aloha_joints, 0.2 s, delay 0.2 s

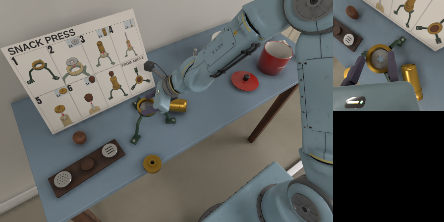R joints 11 32 20 124 110 26 17, 567 139 112, 49 53 -69, 74 -67 1, 56. Torso joints 482. Camera 171 380 678, 46 -37 -81, -58 -82 5
[0.184, 0.567, 0.347, 2.162, 1.925, 0.449, 0.289, 0.77, 0.482]

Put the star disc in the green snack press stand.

[0.215, 0.540, 0.378, 2.163, 1.869, 0.426, 0.359, 0.79, 0.482]
